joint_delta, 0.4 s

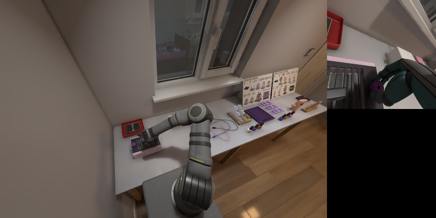R joints 38 62 59 123 67 -72 -46, 455 39 90, 0 1 -100, 72 -70 -1, 20, tips 12 21 104, 20 53 105, 6 55 104. Torso joints 583. Base. Camera 17 133 819, 68 -24 -70, -33 -94 0

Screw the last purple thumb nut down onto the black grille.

R375623523207810246836485t501518495i498493497m499494498 T499 B500500500
